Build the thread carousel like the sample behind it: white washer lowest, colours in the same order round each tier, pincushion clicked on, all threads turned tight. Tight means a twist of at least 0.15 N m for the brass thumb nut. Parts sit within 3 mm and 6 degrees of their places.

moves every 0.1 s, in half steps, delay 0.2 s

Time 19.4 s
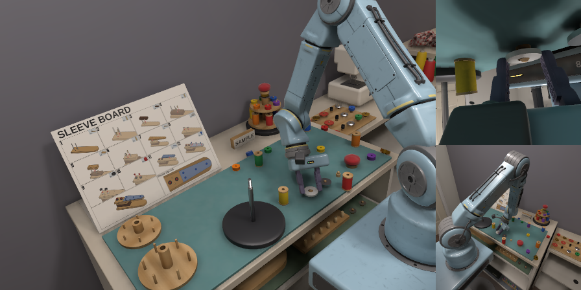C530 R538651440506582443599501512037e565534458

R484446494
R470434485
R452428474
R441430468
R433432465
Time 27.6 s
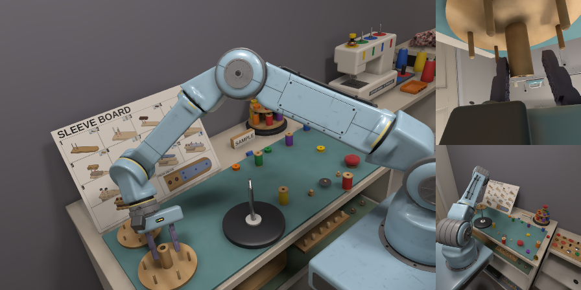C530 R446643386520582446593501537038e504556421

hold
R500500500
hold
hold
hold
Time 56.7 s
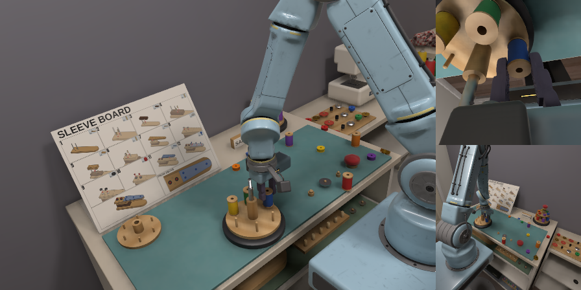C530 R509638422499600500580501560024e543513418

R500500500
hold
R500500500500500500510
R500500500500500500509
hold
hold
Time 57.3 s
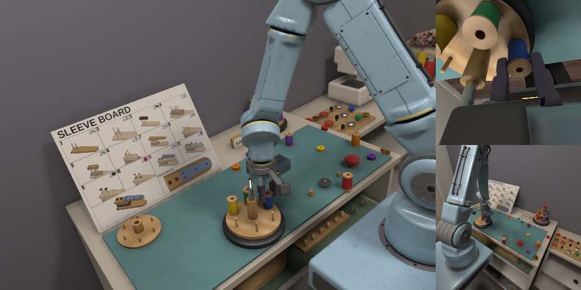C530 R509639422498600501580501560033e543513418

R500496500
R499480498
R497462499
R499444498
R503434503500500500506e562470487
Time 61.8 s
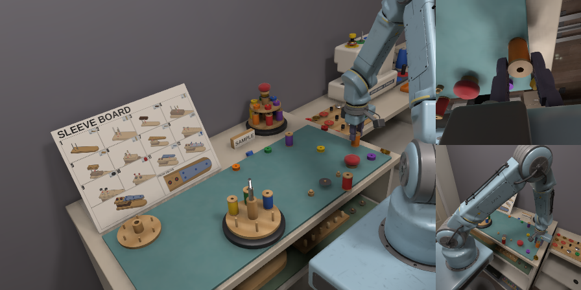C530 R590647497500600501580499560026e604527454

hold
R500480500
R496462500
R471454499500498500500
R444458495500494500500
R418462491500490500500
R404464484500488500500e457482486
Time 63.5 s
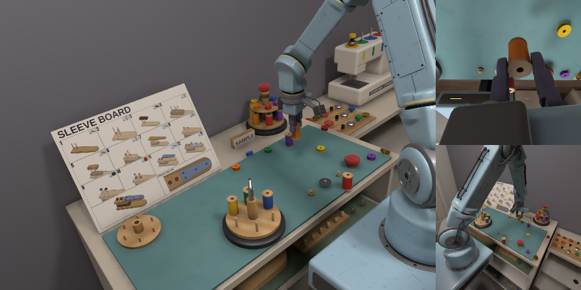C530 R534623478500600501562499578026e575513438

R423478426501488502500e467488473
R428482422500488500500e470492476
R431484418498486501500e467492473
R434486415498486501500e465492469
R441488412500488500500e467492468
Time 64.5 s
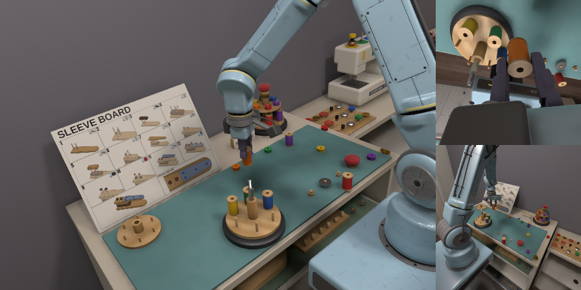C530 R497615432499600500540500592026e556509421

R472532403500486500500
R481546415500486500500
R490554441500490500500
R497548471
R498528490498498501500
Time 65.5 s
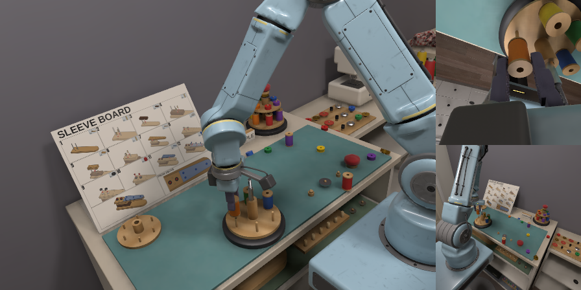C530 R489628405499600499527501596026e541514416

R500520500
R500518500
R502524499
R500532500
R500532500
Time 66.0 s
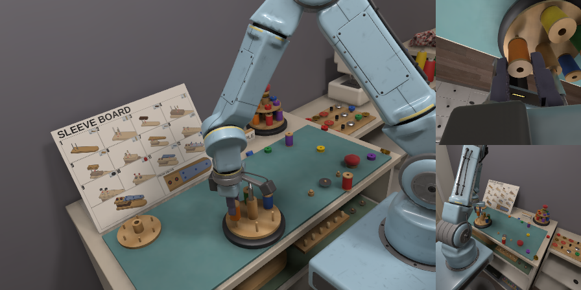C530 R489633405499600499527501596026e537516416

R500526500
R500514500
R500504500
hold
hold
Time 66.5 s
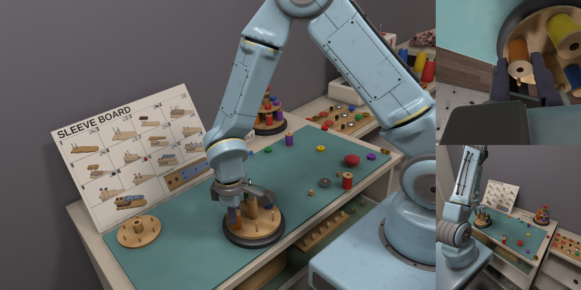C530 R489639405499600499527501596026e533519417

R500500500500500500510
R500500500500500500507
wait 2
R500498500
R499480498e515492505
R499460498e530482500
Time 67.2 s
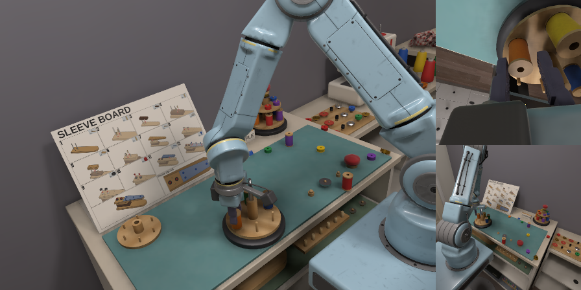C530 R489639405499600499527501596033e533519417

R499442498e543472495
R502434504500500500506e550468496
R510448539
R518470579500502500500
R525492600500504500500
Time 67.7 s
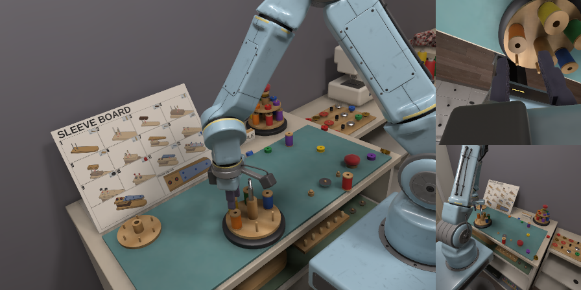C530 R490625408498600500528501596039e544512417

R532502606500504500500
R533508605500504500500
R535510605502504499500
R540512605502504499500
R543514601500504500500
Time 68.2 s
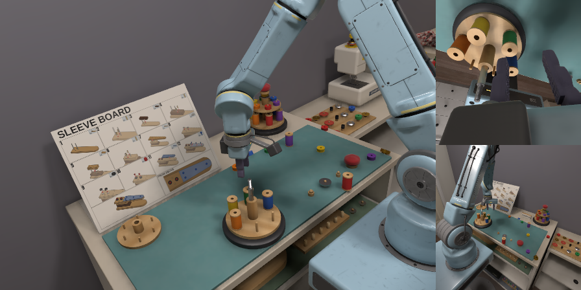C530 R499625437499600500531500595039e554513428

R545514602500504500500
R547512602502504499500e538520549
R548512599502504499500
R552514598500504500500
R554514597500504500500
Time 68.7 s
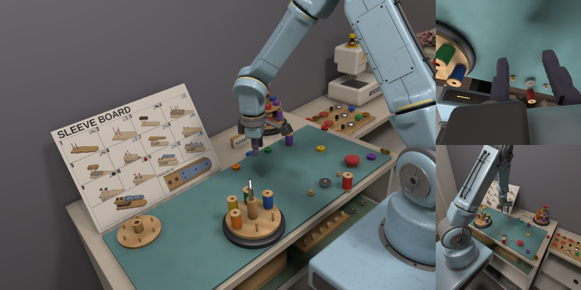C530 R511628464499600501534500594039e564518442

R556514596500504500500
R557516593502504499500
R561518594502504499500
R561518589500504500500
R562518585500504500500
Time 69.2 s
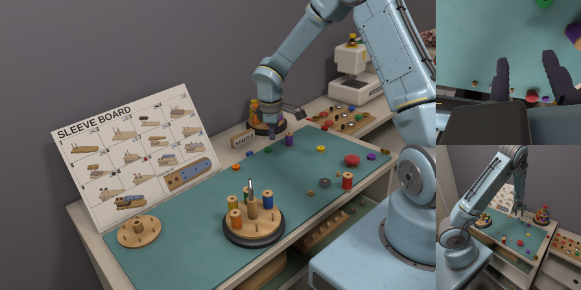C530 R527632490500600501538499593039e574525453

R549522566
R536522544
R517514521
hold
R500500500
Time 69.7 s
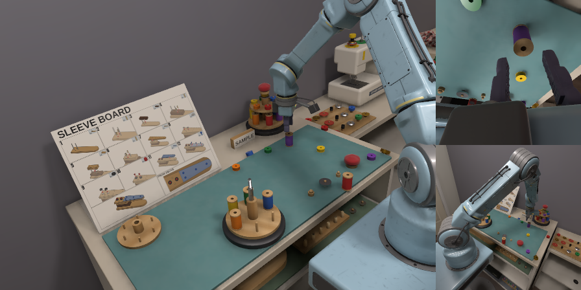C530 R539637506500600500539500592039e580532460

hold
R500502500
R500514500500502500500
R500528500
R500532500e500520515
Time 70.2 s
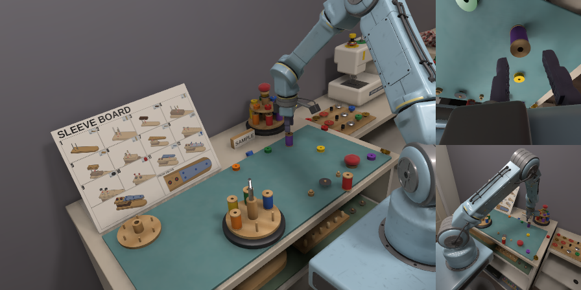C530 R539638506500600501540499592039e580533461

R498528501
R501524502
R502520504
R502512504
hold
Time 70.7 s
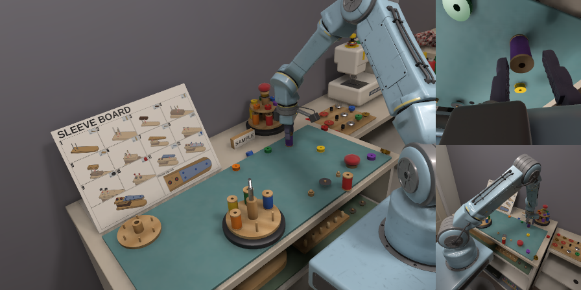C530 R539646506500600501540500592039e579537464

hold
R499500498500500500461
hold
R500500500
hold
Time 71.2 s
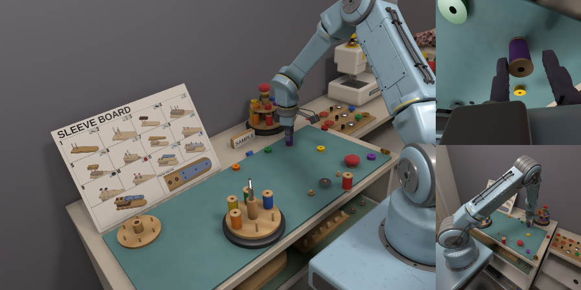C530 R539646506500600501540499592026e579538464

hold
hold
hold
hold
R500482500
R498462494
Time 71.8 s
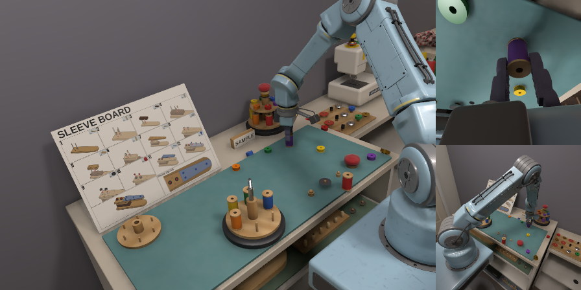C530 R539646506500600501540499592024e579538464

R491452467
R483456438
R479460418
R476464408
R473468401
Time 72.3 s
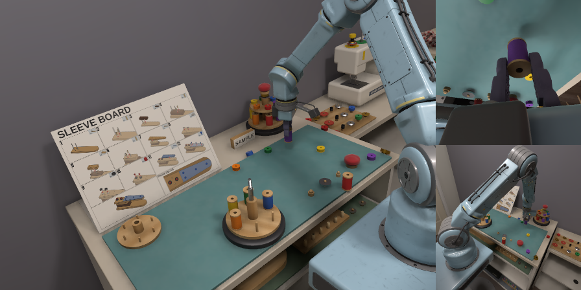C530 R535636495500600501540499592024e578527455

R472472401
R473476401
R473476401
R471478399e484466446
R473478399e485470448
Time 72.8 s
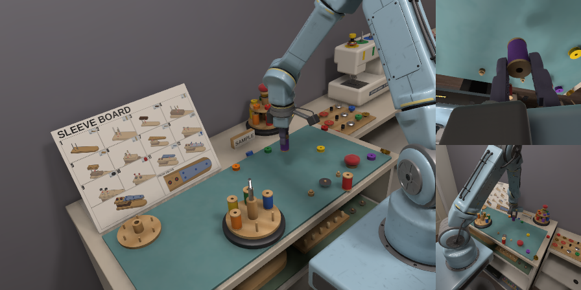C530 R528628468499600501540499592024e573514439

R473480401
R473482399
R472486401500498500500
R473488399
R473490399
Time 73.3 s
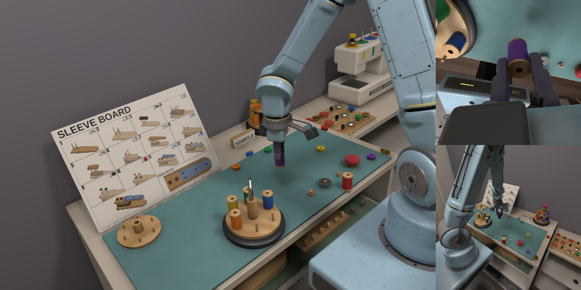C530 R520623440499600501540499592024e567507424

R473494399
R472506403
R475516409
R480528432
R491534463
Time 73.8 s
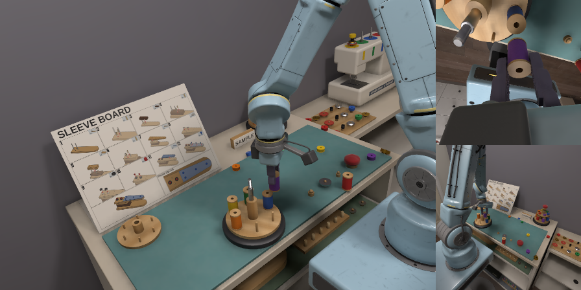C530 R513623413499600501539499592024e559505412

R496524486
hold
R500500500
R500500500
R500502500
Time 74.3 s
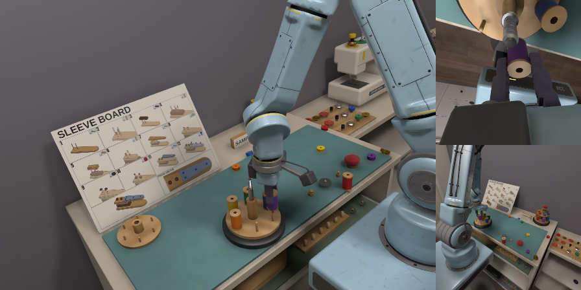C530 R511628408499600501539500592024e553506412

R500508500
R498516501
R500518500
R500516500
R500524500
R500532500
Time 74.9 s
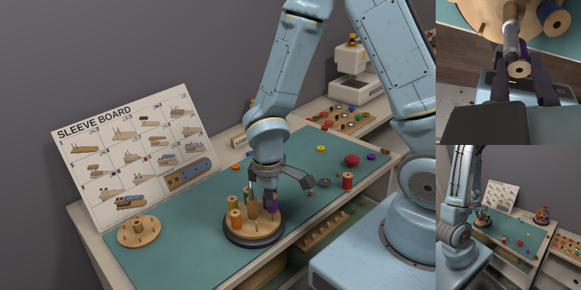C530 R511631408499600501539500592024e549508413

R500532500
R500526500
R500514500
hold
hold
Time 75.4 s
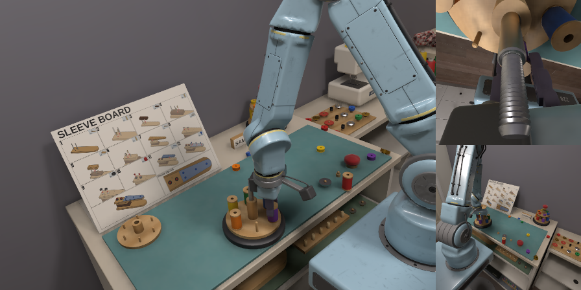C530 R511639408499600501539500592024e542512413

hold
R500500500500500500510
R500500500500500500509
hold
hold
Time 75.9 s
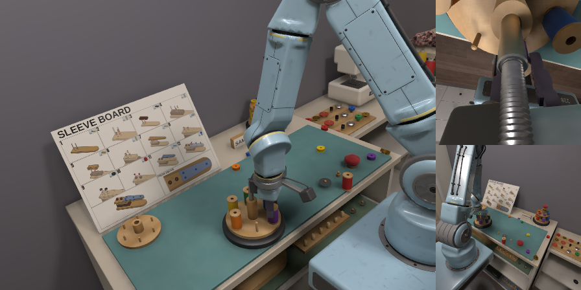C530 R511639408499600501539500592032e542512413

R500498500
R499482498
R498462496
R499440498e564472502
R505434502500500500506
R533450523497500493500
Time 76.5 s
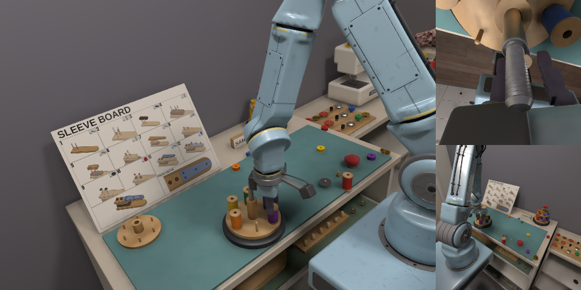C530 R511633408499600501539500592033e550508413

R562476544494500485500
R581500559490500480500
R588514561488500477500
R592520563490500476500
R590522564490500476500
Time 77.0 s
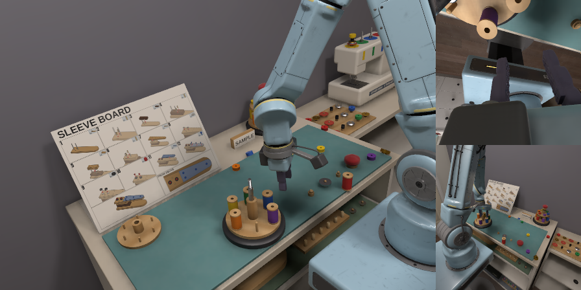C530 R525625417510599496539500592039e564505418

R594524563490500476500
R592526563492500475500e517526560
R591528562492500475500e515530561
R587528557493500477500
R572528541494500481500
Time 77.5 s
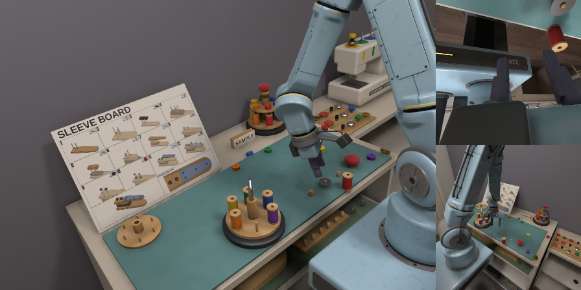C530 R550632435532594486540500592039e569511433

R549526525495500489500
R524516511498500494500
hold
hold
hold
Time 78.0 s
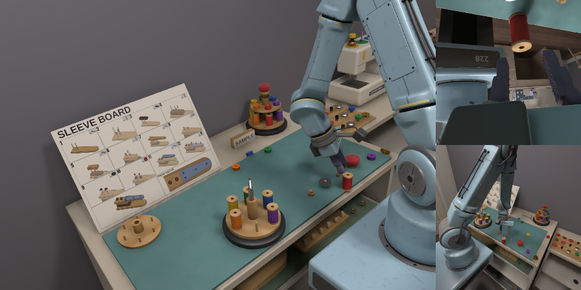C530 R564637443542589481540500592039e570516440

R508516499502500499500
R516530496502498499500
R516532496
R513526495
R512522497
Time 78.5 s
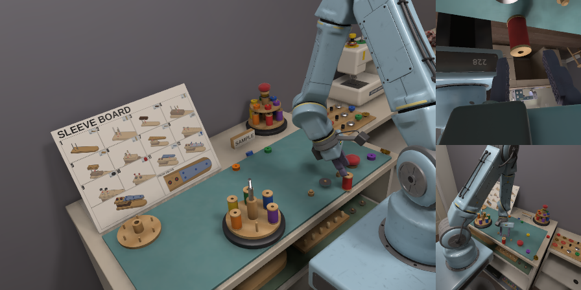C530 R566642442543589483539499592039e567519444

R511520500
R506512500
hold
hold
R500500500500500500461
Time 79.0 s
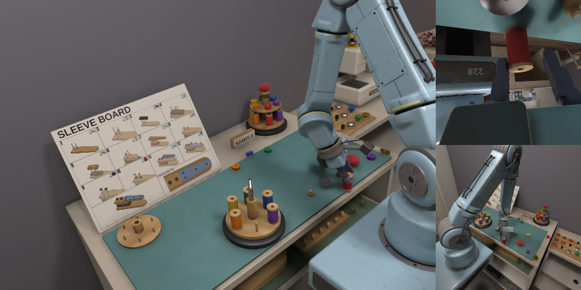C530 R569646442543589483539499592039e566522447

hold
hold
hold
hold
hold
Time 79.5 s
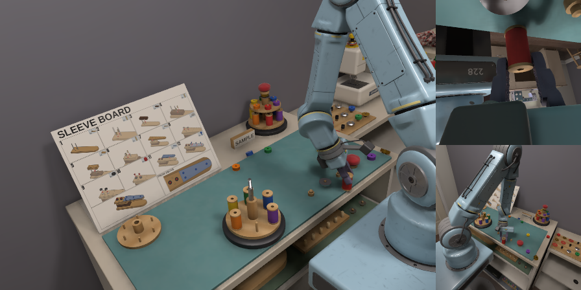C530 R569646442543589483539499592026e566522447

hold
hold
R500480500
R494458496
R473444481500490500500
R447440468500480500500
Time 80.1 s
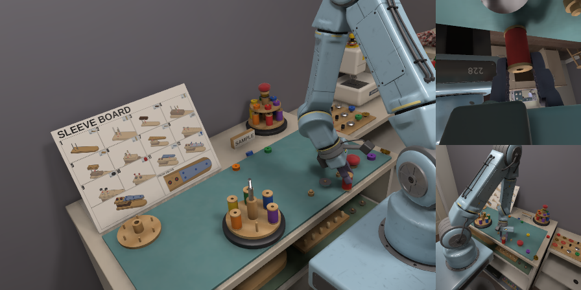C530 R569643442543589483539499592026e568518443

R429440456500474500500
R423446450498472501500
R417450448498472501500e478478448
R417454446500472500500e480484457
R414458445500472500500
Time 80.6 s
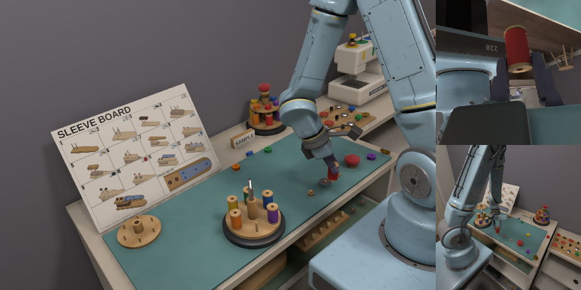C530 R552628431545589492519499598026e564509426

R414462445498472501500
R411464444498472501500
R409470443498472501500
R407482444498472501500
R409496443500472500500
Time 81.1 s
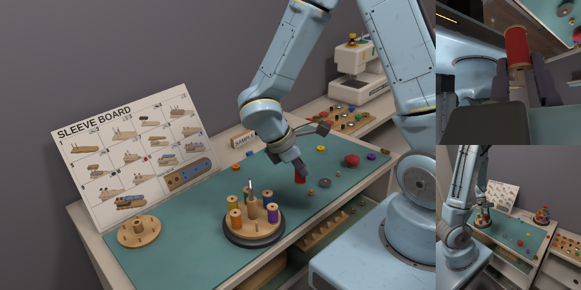C530 R528616415545589504492499600026e554508417

R417524446500472500500
R429550456500474500500
R457560475498480501500
R483554490499486503500
R497532499
